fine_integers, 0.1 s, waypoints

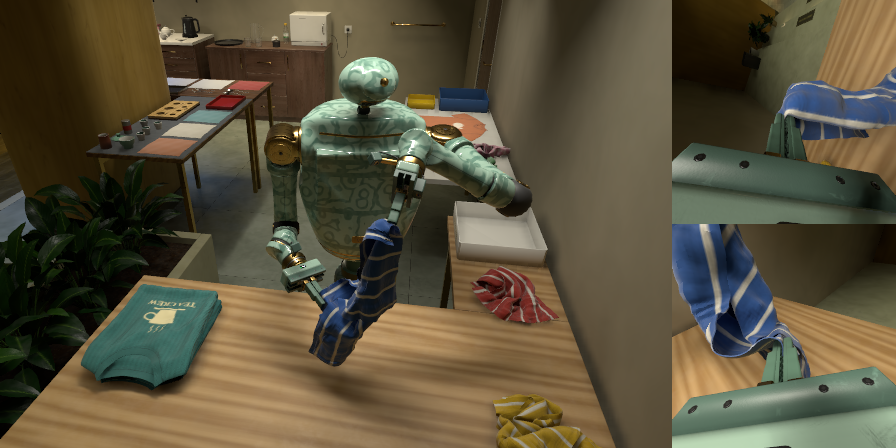R 453 -110 1025, 77 57 -29, 61 -79 9, 2. L 505 49 1300, 82 -32 -48, -49 4 -87, 2. Base. Camera 1362 -62 1801, -86 -1 -51, -1 100 0
45327,-10979,102532,-21455,-8153,-16413,194,50513,4888,129987,-14488,18296,-11900,212,0,0,0

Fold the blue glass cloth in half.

46122,-12361,103834,-21710,-9776,-16589,34,51566,5508,128960,-14583,18054,-12035,303,11,40,5
